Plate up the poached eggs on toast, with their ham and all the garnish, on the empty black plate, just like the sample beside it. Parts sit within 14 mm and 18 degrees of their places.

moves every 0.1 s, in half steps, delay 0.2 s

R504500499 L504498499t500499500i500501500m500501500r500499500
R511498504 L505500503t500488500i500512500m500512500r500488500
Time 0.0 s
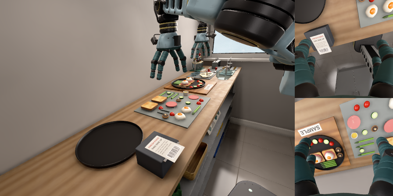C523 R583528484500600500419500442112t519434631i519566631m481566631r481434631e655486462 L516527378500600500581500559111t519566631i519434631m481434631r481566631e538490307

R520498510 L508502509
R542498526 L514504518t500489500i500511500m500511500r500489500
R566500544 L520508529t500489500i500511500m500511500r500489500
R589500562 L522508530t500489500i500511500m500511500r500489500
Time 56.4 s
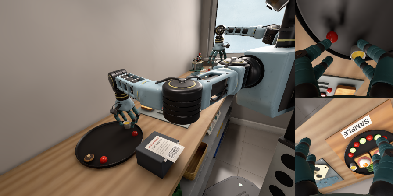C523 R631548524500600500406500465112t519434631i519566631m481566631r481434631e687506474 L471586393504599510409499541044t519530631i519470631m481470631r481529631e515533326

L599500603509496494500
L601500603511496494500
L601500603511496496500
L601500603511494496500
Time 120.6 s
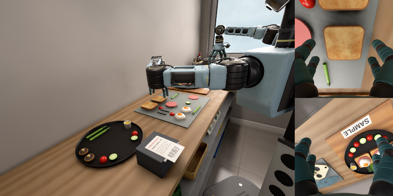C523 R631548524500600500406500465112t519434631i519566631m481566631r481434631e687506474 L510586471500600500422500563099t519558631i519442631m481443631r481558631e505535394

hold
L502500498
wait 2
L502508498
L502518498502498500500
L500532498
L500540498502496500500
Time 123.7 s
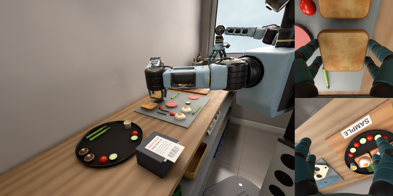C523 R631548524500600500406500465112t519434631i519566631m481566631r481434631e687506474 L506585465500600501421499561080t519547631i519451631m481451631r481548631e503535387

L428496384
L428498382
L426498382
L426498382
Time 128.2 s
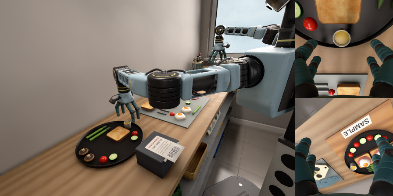C523 R631548524500600500406500465112t519434631i519566631m481566631r481434631e687506474 L468586409499600500421500561093t519555631i519445631m481445632r481555631e505531344

L573498614
L573498612502502498500
L567498605
L561498594e490508583
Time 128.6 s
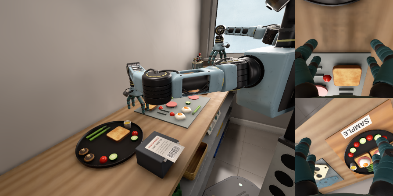C523 R631548524500600500406500465112t519434631i519566631m481566631r481434631e687506474 L480586429499600499421500562093t519555631i519445631m481445632r481555631e501534357

L547498572e495500568
L534498548e499500547
L519498525
hold
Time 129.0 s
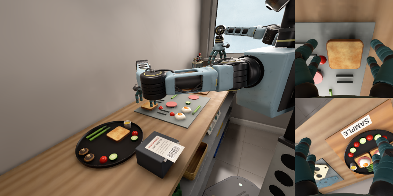C523 R631548524500600500406500465112t519434631i519566631m481566631r481434631e687506474 L489586444500600499422501562093t519555631i519445631m481445632r481555631e500535369

hold
hold
L502508498t500503500i500497500m500497500r500503500
L502518498
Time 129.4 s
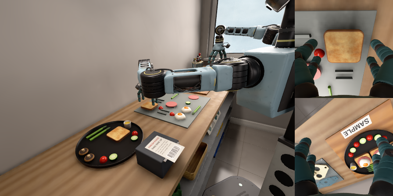C523 R631547524500600500406500465112t519434631i519566631m481566631r481434631e687507474 L491586446500600500422500562093t519555631i519445631m481445632r481555631e500535370

L499532496500498502500
L499540496
L501540496
L502532498
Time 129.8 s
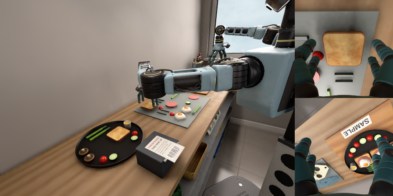C523 R631548524500600500406500465112t519434631i519566631m481566631r481434631e687507474 L491590446500600500421500562099t519558631i519442631m481442632r481558631e500536370

L502518498
hold
hold
hold
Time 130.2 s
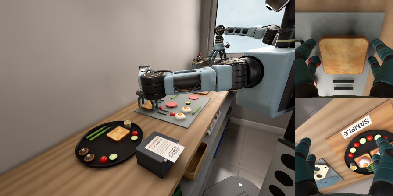C523 R631548524500600500406500465112t519434631i519566631m481566631r481434631e687507474 L491595446500600500421500562099t519558631i519442631m481442632r481558631e500537370

hold
hold
L504498499
hold
hold
L502496500
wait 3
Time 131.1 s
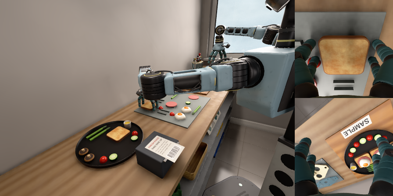C523 R631548524500600500406500465112t519434631i519566631m481566631r481434631e687507474 L491595446500600500421500562099t519558631i519442631m481442632r481558631e500537370

Lt500496500i500504500m500504500r500496500
hold
Lt500496500i500504500r500496500
Lt500496500i500504500m500503500r500496500
Lt500496500i500504500m500503500r500496500
Lt500496500i500504500m500503500r500496500
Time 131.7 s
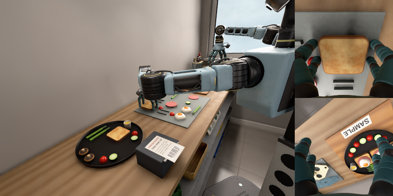C523 R631548524500600500406500465112t519434631i519566631m481566631r481434631e687507474 L491595446500600500421500562088t519552631i519447631m481447632r481553631e500537370

Lt500496500i500504500m500503500r500496500
Lt500501500i500499500m500503500r500496500
Lt499500500i500501500m500501500r500499500
Lt500496501i500507501m500505501r500494501
hold
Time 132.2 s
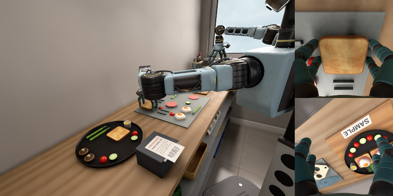C523 R631548524500600500406500465112t519434631i519566631m481566631r481434631e687507474 L491595446500600500421500562085t518550631i519449631m481449632r481550631e500537370

L502486498t500496500
L501472496m500505500
L495452487
L484438472
L467444443
